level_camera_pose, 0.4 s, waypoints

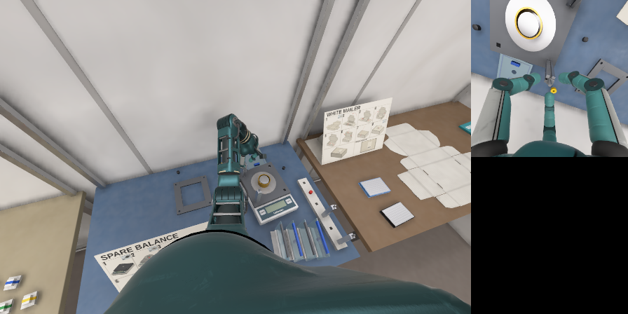R 43 681 476, -1 100 -2, -98 -1 -22, 36, tips 0 -26 152, 23 13 152, -23 13 152. Base. Camera 875, 0 81 59, 100 0 0
R511670369499600498402499478036t500500500i500500500m500500500 B500500500

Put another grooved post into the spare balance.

R511665369499600498402499478036t500501500i501500500m500499500
